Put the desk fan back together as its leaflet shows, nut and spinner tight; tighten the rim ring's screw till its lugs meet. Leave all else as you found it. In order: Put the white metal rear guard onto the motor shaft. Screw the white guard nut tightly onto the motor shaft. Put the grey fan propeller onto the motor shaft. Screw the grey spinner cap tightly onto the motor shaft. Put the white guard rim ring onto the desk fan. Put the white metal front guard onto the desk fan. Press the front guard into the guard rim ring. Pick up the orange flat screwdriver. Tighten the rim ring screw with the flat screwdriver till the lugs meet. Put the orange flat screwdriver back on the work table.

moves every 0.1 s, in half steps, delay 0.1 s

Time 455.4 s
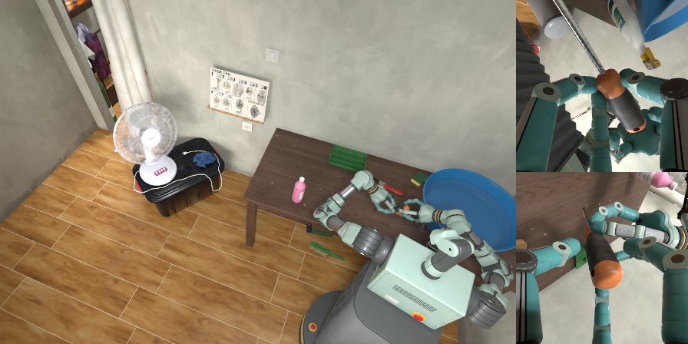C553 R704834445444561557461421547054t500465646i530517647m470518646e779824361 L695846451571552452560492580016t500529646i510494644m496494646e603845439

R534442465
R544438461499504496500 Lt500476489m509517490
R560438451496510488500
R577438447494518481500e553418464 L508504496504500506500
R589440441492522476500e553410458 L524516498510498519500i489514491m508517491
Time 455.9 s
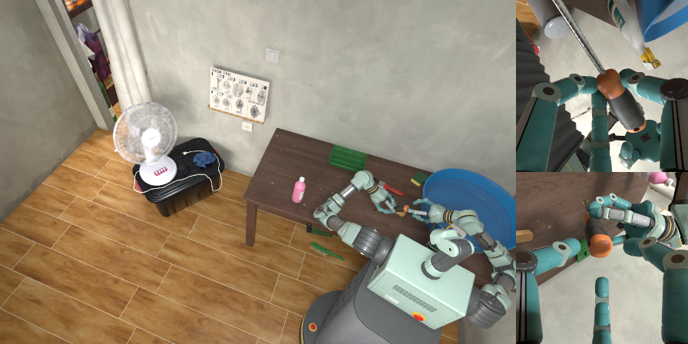C553 R713822438449563558460423549054t500465646i530517647m470518646e788812356 L695846451571552452560492580016t500529646i510494644m496494646e603845439

R596442439491526473500 L541526498516494531500
R599444438489526473500 L549532499520492539500
R599444438489526473500 L554536498524490540500
R599446438489526473500 L553536500524492540500i490514491m507517492
R599446438489526471500 L551538499524492540500
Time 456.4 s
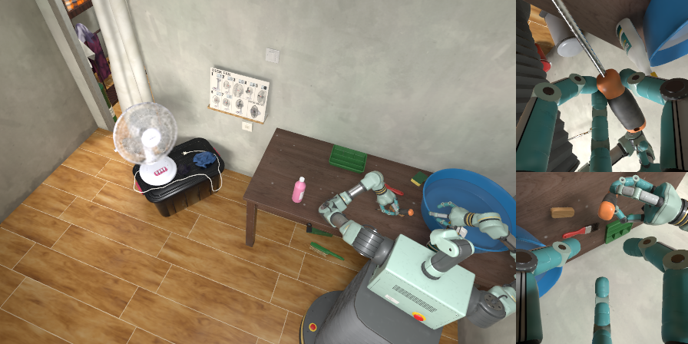C553 R734811426473575561456434561054t500465646i530517647m470518646e798791344 L703853452558572462558496582016t500529646i511494644m496494646e613840445

R599446438489528471500 L551540501523490542500
R585452448490524475500 L553546500522490540500e590482515
R555468466 L555556501521492537500
L559566500518492532500
R506494496497502497500 L559574500517494529500
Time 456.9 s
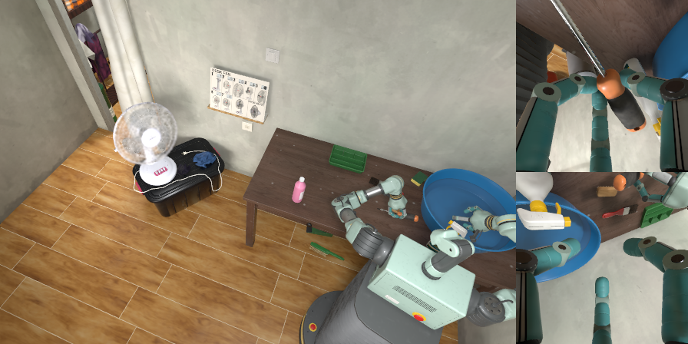C553 R752803416495581558457446572054t500465646i530517647m470518646e802777335 L714864453537590477553499585017t500529646i510494644m495494646e631837448

L559580500516494527500i491515492
R496496499 L559582502516494525500t500474488i489516490m509517491
L557584501515494524500t500472486i487517488m511519488
L557584501515494524500t500471485i484519485m514521486
L549570499513496522500i482519484m515521485e590508458
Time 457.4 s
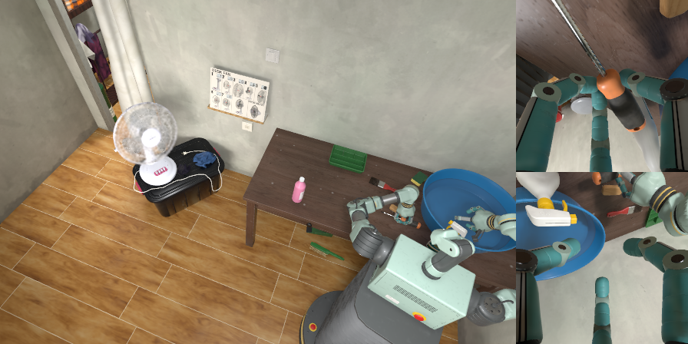C553 R752803415496582557457447573054t500465646i530517647m470518646e801776335 L726882454519598488550501587016t500529646i511494644m496494646e650839443

L530544498t500470484i483519484
Lm514521486
Lt500472486i486518487m511520488
L496498499t500477490i492515492m505516493
hold
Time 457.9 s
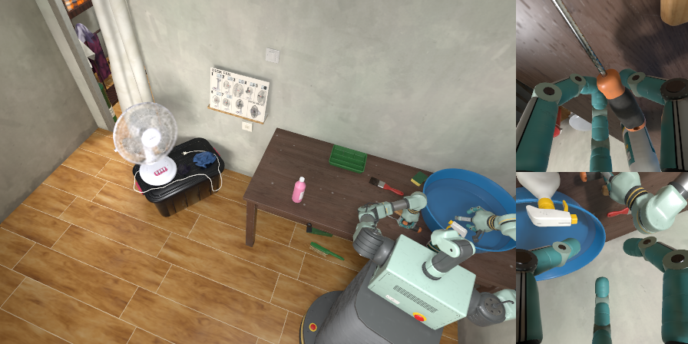C553 R752803415496582557457447573054t500465646i530517647m470518646e801776335 L731890454511599493548500587016t500529646i510494644m496494646e657840439

hold
Lt500476489
L498496499
R496498501 L497496501
hold
hold
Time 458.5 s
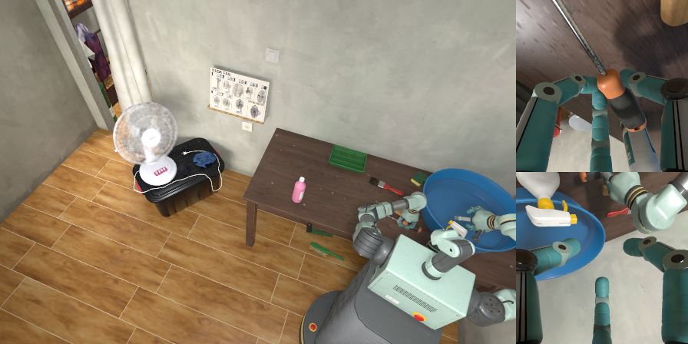C553 R752803415496582557457447573054t500465646i530517647m470518646e801776335 L731890454511599493548500587016t500529646i511495644m495494646e657840439

hold
hold
R496498499 L496516499
L494536500
L494548498
L496546501
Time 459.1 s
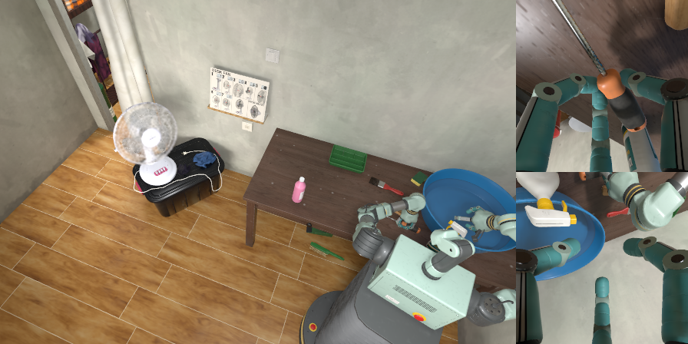C553 R752803416496582557457447573054t500465646i530517647m470518646e801776335 L731895454511599493548501587016t500529646i511495644m495494646e657842438

L498538499
L496532499
L497518497
hold
L498500499
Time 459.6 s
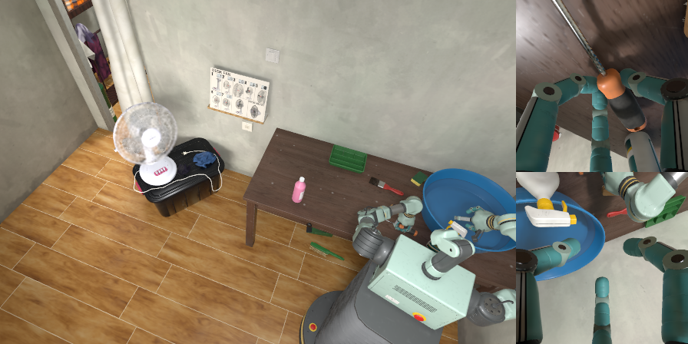C553 R752803416496582557457447573054t500465646i530517647m470518646e801776335 L731901454511599493548500587016t500529646i511495644m495494646e657843436

hold
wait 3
L496498499
L496500499
L498502499
L498504499
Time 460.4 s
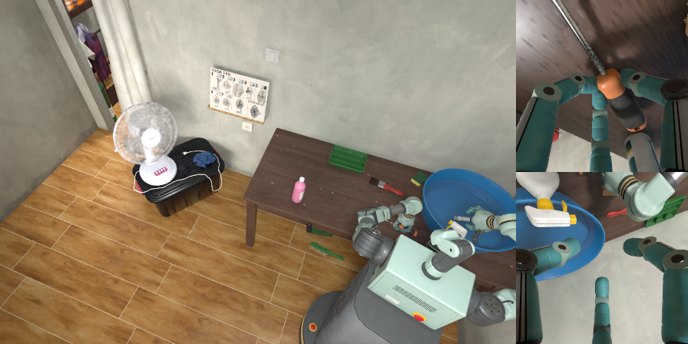C553 R752803416496582557457447573054t500465646i530517647m470518646e801776335 L731902454511599493548500588016t500529646i511495644m495494646e657844435

hold
L497502497500498500500
L497502497
L496504499
L498504499
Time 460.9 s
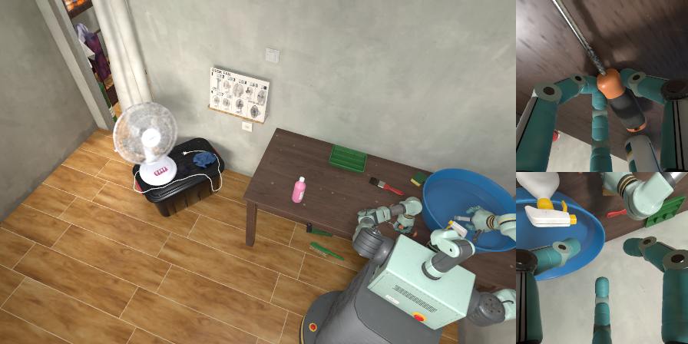C553 R752803416496582557457447573054t500465646i530517647m470518646e801776335 L731903454511599493548500588016t500529646i511495644m495494646e657844435

L498504499
hold
L499504497t500474488i490516491m508517491
L499506497t500472486i488517488m511518489
L498498499t500469484i483519484m515520485
Lt500470484m514521485
Li484519485m513521486
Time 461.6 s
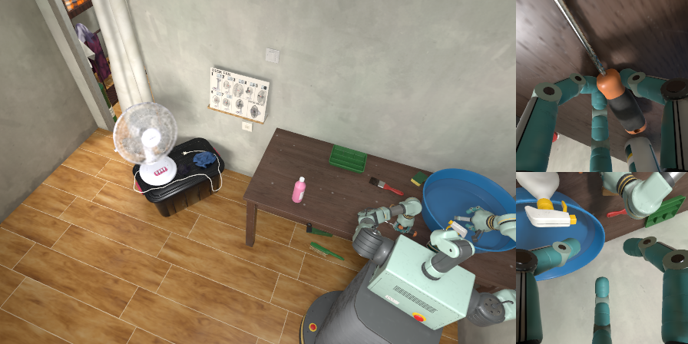C553 R752803416496582557457447573054t500465646i530517647m470518646e801776335 L731904454512599494548500588016t500529646i510495644m496494646e657844435

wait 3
Lt500474487i486517487m511517489
Lt500488496i494507496m505507496
Lt500501500i501500500m499500500
Lt500502500i502499500m498499500
Lt500503500i502499500m497499500
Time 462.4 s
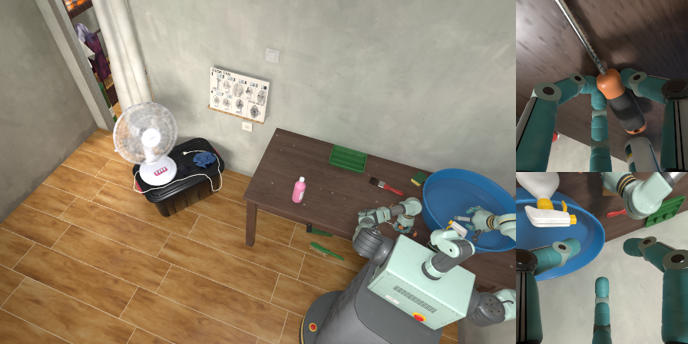C553 R752803416496582557457447573054t500465646i530517647m470518646e801776335 L731904454511599493548500588019t500531646i512494644m496493646e657844435

Lt500503500i503499500m496499500
Lt500510500i515492501m483493500
L497496497t500515500i521488502m472487500
Lt500510501i517490502m476489501
Lt500503501i512493502
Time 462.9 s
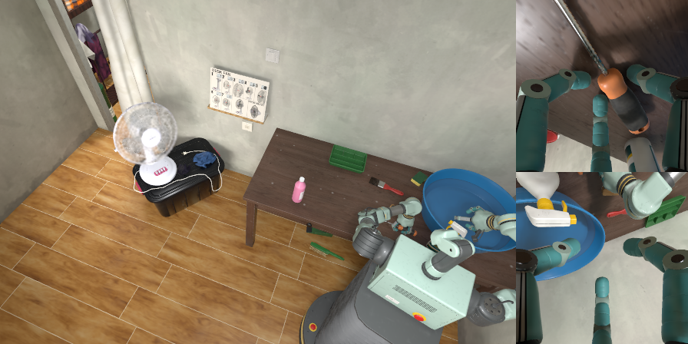C553 R752803416496582557457447573054t500465646i530517647m470518646e801776335 L731904454511599493548500588052t500544646i526486645m476485646e657844435

Lt500497500i508494501
Lt500494500i508495502
Lt500494500i508495502
L496498501i507495502
L496498501i508495502
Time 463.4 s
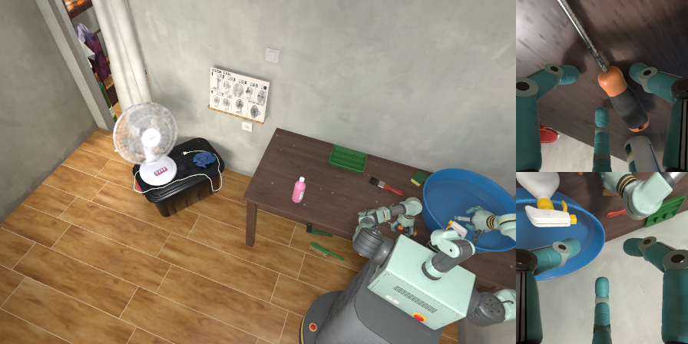C553 R752803415496582557457447573054t500465646i530517647m470518646e801776335 L731903454511599493548500588061t500540647i532482646m466480647e657844435

hold
L496498499i507496501
L496496499
L496492499
L496474501i504498501
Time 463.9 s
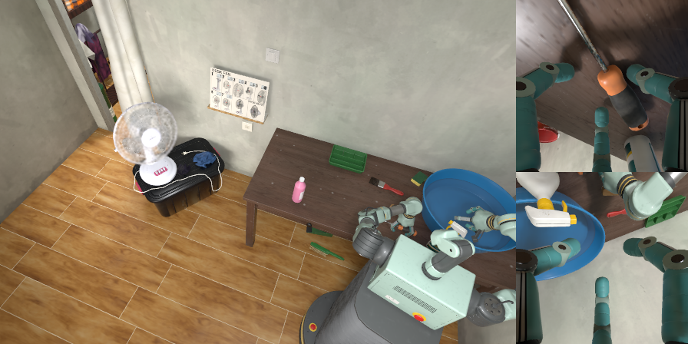C553 R752803416496582557457447573054t500465646i530517647m470518646e801776335 L731903454511599493548501588065t500539647i537478647m466480647e657844435

L496450501i502499501
L489426500i496502500
L478416496499500502500i495503499
L455412495502500505500i495503499
L430410494504500508500
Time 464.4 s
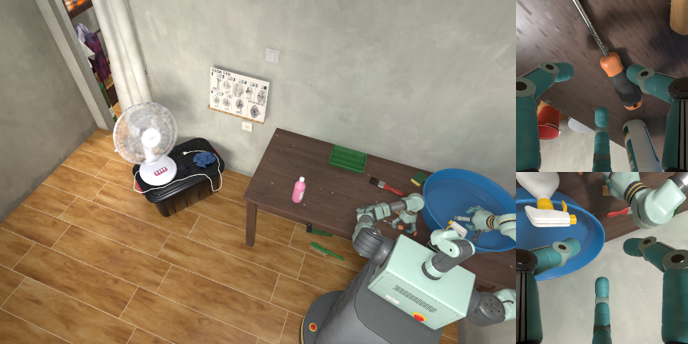C553 R752803416496582557457447573054t500465646i530517647m470518646e801776335 L728890454511599494547500588063t500539647i535479647m466480647e654840440

L413408494507502511500
L405408493506500513500
L403408491506500513500
L403410491505500515500
L426432493
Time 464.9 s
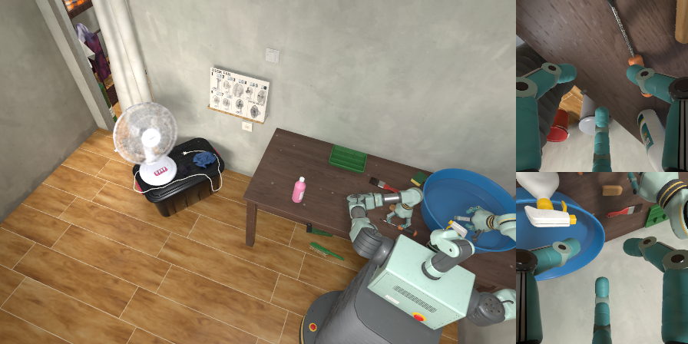C553 R752803416496582557457447573054t500465646i530517647m470518646e801776335 L709871453503600499548499588062t500539647i534480647m466480647e639829452

L455458495
hold
L494494498
hold
hold
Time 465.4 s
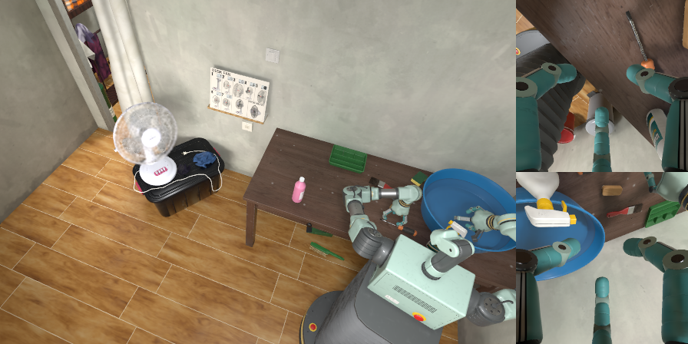C553 R752803416496582557457447573054t500465646i530517647m470518646e801776335 L704867452500600499548500588062t500539647i534480647m466480647e635824456

hold
hold
hold
hold
hold
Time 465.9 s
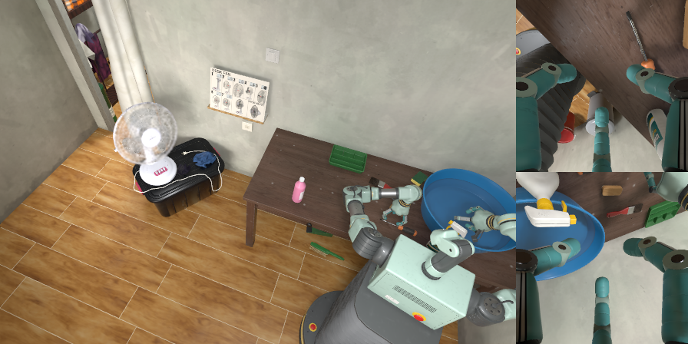C553 R752803416496582557457447573054t500465646i530517647m470518646e801776335 L704867452500600499548501588062t500539647i534480647m466480647e635824456

hold
hold
hold
hold
hold
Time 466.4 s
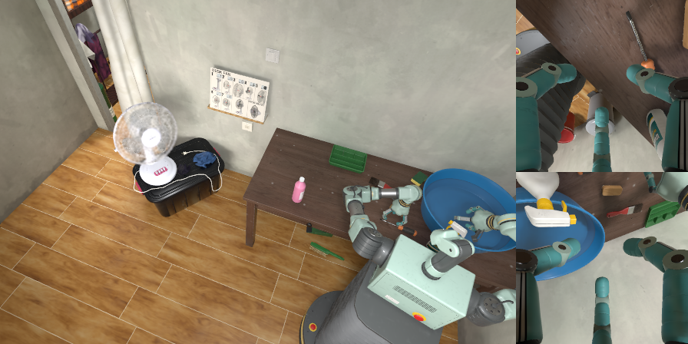C553 R752803416496582557457447573054t500465646i530517647m470518646e801776335 L704867452500600499548501588062t500539647i534480647m466480647e635824456

done
